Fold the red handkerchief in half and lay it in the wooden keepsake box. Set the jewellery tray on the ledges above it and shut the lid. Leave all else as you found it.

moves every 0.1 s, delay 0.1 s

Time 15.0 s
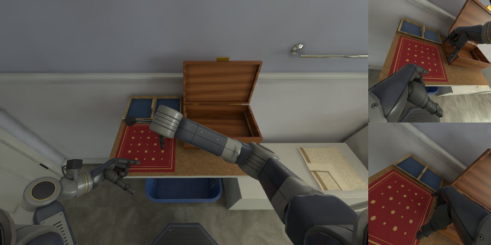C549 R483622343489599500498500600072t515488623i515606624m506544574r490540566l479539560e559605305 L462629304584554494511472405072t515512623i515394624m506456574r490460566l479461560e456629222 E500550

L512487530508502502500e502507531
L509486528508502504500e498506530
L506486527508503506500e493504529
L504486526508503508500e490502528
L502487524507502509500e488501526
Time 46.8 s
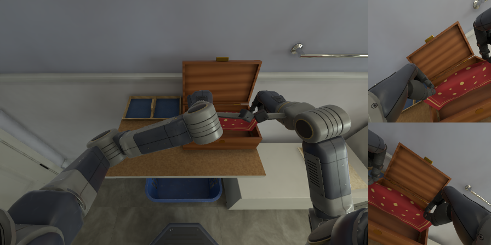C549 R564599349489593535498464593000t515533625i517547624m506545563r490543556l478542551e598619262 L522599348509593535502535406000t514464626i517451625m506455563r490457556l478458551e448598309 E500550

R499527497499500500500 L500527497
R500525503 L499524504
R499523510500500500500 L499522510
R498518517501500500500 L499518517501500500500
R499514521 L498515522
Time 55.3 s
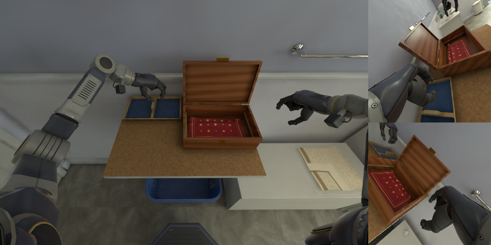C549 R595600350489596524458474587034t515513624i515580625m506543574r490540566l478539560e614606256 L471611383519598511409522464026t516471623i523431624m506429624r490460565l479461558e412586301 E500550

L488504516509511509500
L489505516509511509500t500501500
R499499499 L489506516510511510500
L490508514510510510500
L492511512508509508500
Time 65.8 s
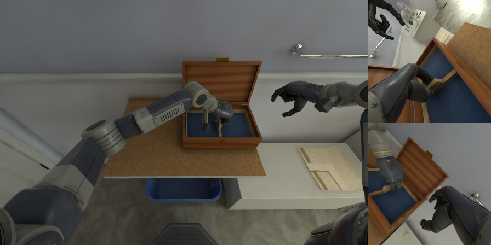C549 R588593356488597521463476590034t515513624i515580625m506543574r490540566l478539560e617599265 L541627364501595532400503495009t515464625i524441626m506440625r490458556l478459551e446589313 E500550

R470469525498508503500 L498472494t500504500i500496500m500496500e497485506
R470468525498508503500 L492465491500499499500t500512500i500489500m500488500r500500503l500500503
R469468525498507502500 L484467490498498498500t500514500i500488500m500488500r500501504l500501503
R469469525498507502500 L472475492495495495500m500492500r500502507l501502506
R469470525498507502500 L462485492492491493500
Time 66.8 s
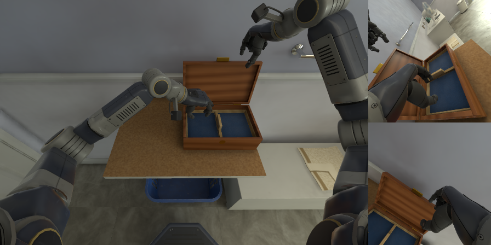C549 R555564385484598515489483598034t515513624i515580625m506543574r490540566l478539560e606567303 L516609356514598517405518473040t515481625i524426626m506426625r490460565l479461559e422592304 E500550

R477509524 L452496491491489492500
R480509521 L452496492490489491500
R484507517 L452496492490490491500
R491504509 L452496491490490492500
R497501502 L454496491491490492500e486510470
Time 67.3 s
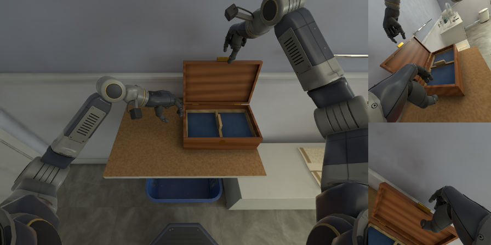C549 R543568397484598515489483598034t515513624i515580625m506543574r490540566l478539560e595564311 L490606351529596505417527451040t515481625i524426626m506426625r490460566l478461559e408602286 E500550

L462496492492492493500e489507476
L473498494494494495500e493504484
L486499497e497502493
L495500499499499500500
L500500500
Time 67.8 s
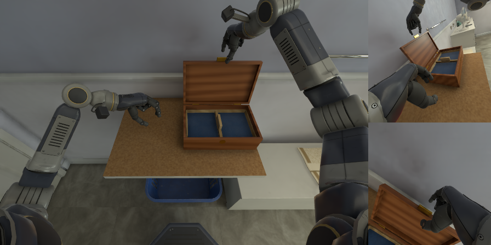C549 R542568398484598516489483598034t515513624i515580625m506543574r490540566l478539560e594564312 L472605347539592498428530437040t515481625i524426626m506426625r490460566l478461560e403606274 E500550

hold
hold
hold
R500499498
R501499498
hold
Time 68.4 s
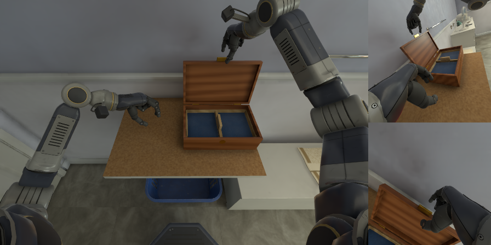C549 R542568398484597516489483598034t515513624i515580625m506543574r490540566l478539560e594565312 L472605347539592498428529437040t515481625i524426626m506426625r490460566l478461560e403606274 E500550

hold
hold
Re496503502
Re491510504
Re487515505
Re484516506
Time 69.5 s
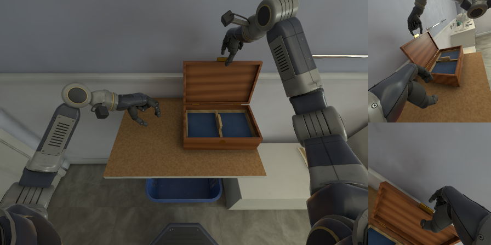C549 R542572397484598516489483598034t515513624i515580625m506543574r490540566l478539560e588575313 L472605347539592498428529437040t515481625i524426626m506426625r490460566l478461559e403606274 E500550

R500506487 L500499499
R500498479501499500500
R501494472501497500500
R502495466501495500500
R503497460502494500500i500499500
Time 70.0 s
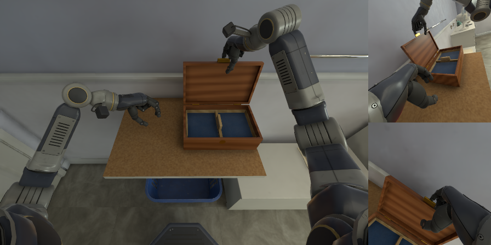C549 R543574389484597517487481597034t515513624i515581625m506543574r490540566l478539560e592581309 L472605347539592498428529437040t515481625i524426626m506426625r490460566l478461560e403606274 E500550

R503500457502493500500
R500503461502493501500i500498500
R497506467502493501500
R494511473503492501500i500499500
R492516476505491502500
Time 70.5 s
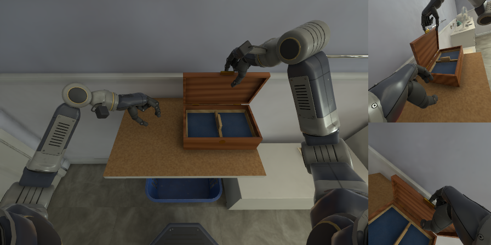C549 R543575369481596519476476594034t515513624i515580625m506543574r490540566l478539560e597591301 L472605347539592498428529437040t515481625i524426626m506426625r490460566l478461560e403606274 E500550

R493523474508490503500i500501500e501537468
R493531471510489504500i500503500e496546456
R494538470510488504500i500506501
R497536470510489505500i500502500
R500533471510490505500
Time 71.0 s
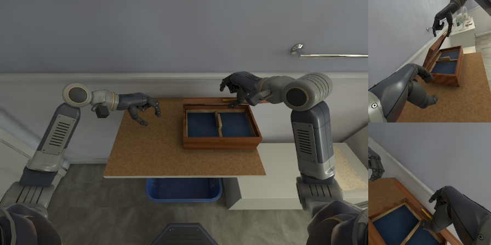C549 R540588355470590531461459583035t515512624i515581625m506543574r490540566l478539560e595613280 L472605348539592498428529437040t515481625i524426626m506426625r490460566l478461559e403606275 E500550

R500533474510490506500i500499500
R501534479509491506500
R501534483508492505500
R500531488507492505500t499502500
R501527492507493504500
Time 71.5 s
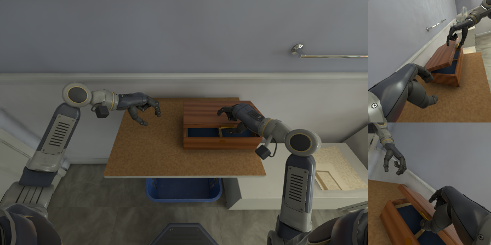C549 R540606343455580540454441566035t515512624i515580625m506543574r490540566l478539560e570632250 L472605348539592498428529437040t515481625i524426626m506426625r490460566l478461560e403606275 E500550

R501523494506494503500
R501519496504495503500
R501516497503497502500
R501513497502498502500
R501508487t499502500
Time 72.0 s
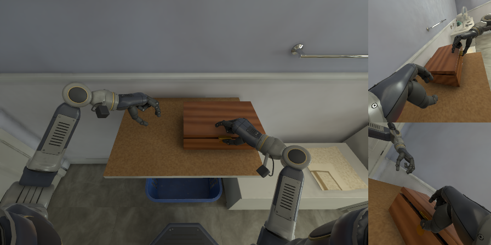C549 R540618340445572543453431555034t515513624i515580625m506543574r490540566l478539560e556633242 L472605348539592498428529437040t515481625i524426626m506426625r490460566l478461560e403606275 E500550

R502502476
R509490473
R517478476t500499500
R524469481t501499500
R528465485
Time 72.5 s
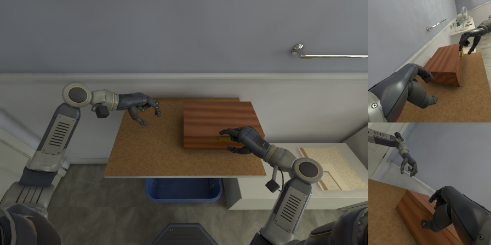C549 R544615330444571544453430554033t514514624i515580625m506543574r490540566l478539560e548632241 L472605348539592498428529437040t515481625i524426626m506426625r490460566l478461560e404606275 E500550

R526468487
R520474489
R511484493
hold
hold
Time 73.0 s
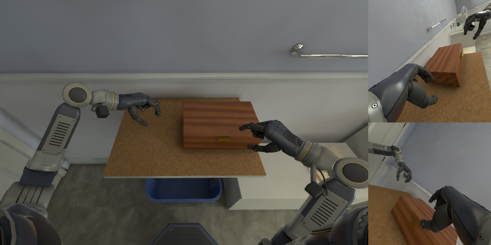C549 R555601324444571543453430554033t515513624i515580625m506543574r490540566l478539560e562633245 L472605348539592498428529437040t515481625i524426626m506426625r490460566l478461560e403606275 E500550

hold
hold
hold
hold
R501500499
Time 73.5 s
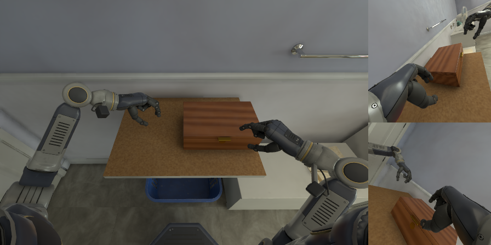C549 R555601324444571543453430554033t515513624i515580625m506543574r490540566l478539560e562633245 L472605348539592498428529437040t515481625i524426626m506426625r490460566l478461559e403606275 E500550

hold
hold
R500500499
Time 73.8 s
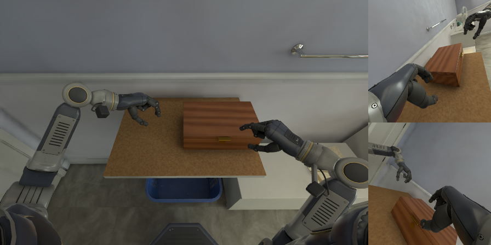C549 R555601324444571543453430554033t515513624i515580625m506543574r490540566l478539560e563633245 L472605348539592498428529437040t515481625i524426626m506426625r490460566l478461560e403606275 E500550

hold
hold
hold
hold
hold
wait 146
done
